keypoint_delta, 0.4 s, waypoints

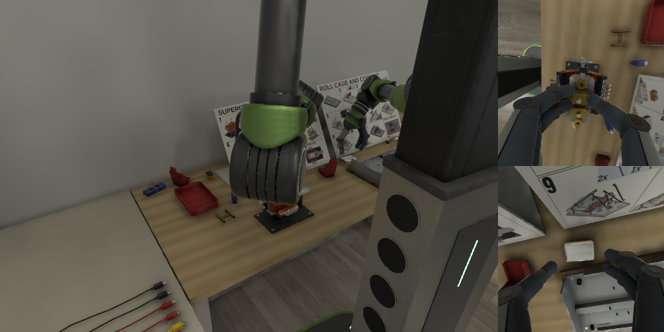R 377 577 1130, 0 100 0, 91 1 41, 65, tips 0 -42 145, 12 40 146, -12 40 146. L 63 477 790, -9 99 -8, -52 2 85, 17, tips 0 17 144, 12 -17 146, -12 -17 146. Base. Camera 1421, -1 50 87, 100 3 0

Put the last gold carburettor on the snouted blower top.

R500500500496500498504500502t500500500i500500500m500500500 L500501501508499487493500512t500490496i500509497m500510497 B500500500
